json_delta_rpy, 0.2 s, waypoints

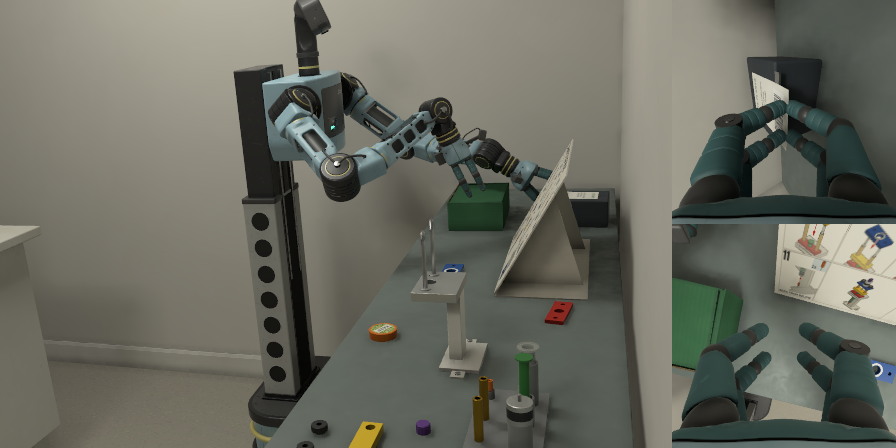R 537 -188 155, 39 9 -91, 23 -97 0, 30, tips 19 -23 131, 19 23 131, -19 23 131, -19 -23 131. L 739 29 80, 85 -7 -52, -52 4 -85, 0, tips 18 8 128, 19 -4 127, -19 -4 127, -19 7 128. Base. Camera 779 -2093 610, -30 92 -27, 95 29 -8

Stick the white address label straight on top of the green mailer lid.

{"right": {"position": {"x": 0.5, "y": -0.2, "z": -0.4}, "rotation": {"roll": 0.0, "pitch": 0.1, "yaw": 0.0}, "thumb": {"thumb_x": 0.0, "thumb_y": -0.1, "thumb_z": 0.7}, "index": {"index_x": 0.0, "index_y": -0.2, "index_z": 0.4}, "middle": {"middle_x": 0.0, "middle_y": -0.1, "middle_z": 0.5}, "ring": {"ring_x": 0.0, "ring_y": 0.2, "ring_z": 0.0}}, "left": {"position": {"x": 1.5, "y": 0.3, "z": 7.5}, "rotation": {"roll": -0.1, "pitch": 0.5, "yaw": 0.3}, "thumb": {"thumb_x": 0.0, "thumb_y": -10.8, "thumb_z": -5.4}, "index": {"index_x": 0.0, "index_y": 16.4, "index_z": -9.6}, "middle": {"middle_x": 0.0, "middle_y": 16.0, "middle_z": -9.0}, "ring": {"ring_x": 0.0, "ring_y": -19.7, "ring_z": -11.8}}, "base": {"forward": 0.0, "left": -0.1, "turn_left": 0.0}}
